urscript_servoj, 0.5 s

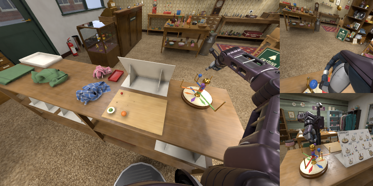R joints 98 65 -102 55 70 -51 76, 593 -569 232, 39 16 -91, 37 -93 0, 4, tips 14 26 90, 16 48 92, 5 38 54, -9 35 49, -18 34 44. Torso joints 688. Base. Head -10 47. Camera 129 -21 589, 67 -11 -73, -17 -98 0
servoj([1.7108, 1.1349, -1.7716, 0.9595, 1.2210, -0.8936, 1.3191])
rq_move(243)
set_thumb([0.014, 0.026, 0.090])
set_index([0.016, 0.048, 0.092])
set_middle([0.005, 0.038, 0.054])
set_ring([-0.009, 0.035, 0.049])
set_little([-0.018, 0.034, 0.044])
set_torso([0.688])
set_base([0.000, 0.000, 0.0000])
set_head([-0.1744, 0.8204])

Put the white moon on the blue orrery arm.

servoj([1.7083, 1.1333, -1.7709, 0.9522, 1.2256, -0.8904, 1.3133])
rq_move(255)
set_thumb([0.015, 0.030, 0.088])
set_index([0.016, 0.045, 0.090])
set_base([0.002, -0.015, 0.0355])
